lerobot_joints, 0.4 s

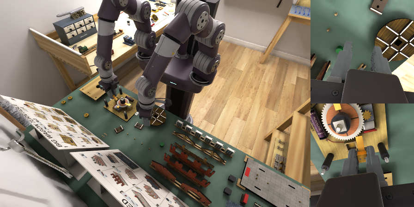R joints 2 12 32 111 0 23 -90, 377 -197 850, 2 0 -100, 100 -3 2, 17. L joints -15 15 28 99 0 38 -51, 416 91 892, -1 0 -100, -92 -39 1, 34. Torso joints 640. Base. Camera 731 349 1508, -52 -36 -77, -58 82 1
{"right_j1.pos": 1.6, "right_j2.pos": 12.5, "right_j3.pos": 32.1, "right_j4.pos": 111.3, "right_j5.pos": 0.3, "right_j6.pos": 23.1, "right_j7.pos": -90.3, "right_grip.pos": 18, "left_j1.pos": -15.4, "left_j2.pos": 15.4, "left_j3.pos": 27.8, "left_j4.pos": 99.0, "left_j5.pos": 0.0, "left_j6.pos": 38.1, "left_j7.pos": -51.4, "left_grip.pos": 36, "t1.pos": 640.0, "forward.pos": 0.0, "left.pos": 0.0, "turn_left.pos": 0.0}

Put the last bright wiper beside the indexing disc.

{"right_j1.pos": 2.6, "right_j2.pos": 11.9, "right_j3.pos": 35.1, "right_j4.pos": 114.4, "right_j5.pos": 1.1, "right_j6.pos": 17.9, "right_j7.pos": -93.8, "right_grip.pos": 9, "left_j1.pos": -15.5, "left_j2.pos": 15.3, "left_j3.pos": 27.9, "left_j4.pos": 99.1, "left_j5.pos": -0.1, "left_j6.pos": 38.0, "left_j7.pos": -51.3, "left_grip.pos": 36, "t1.pos": 640.0, "forward.pos": 0.0, "left.pos": -0.2, "turn_left.pos": 0.0}
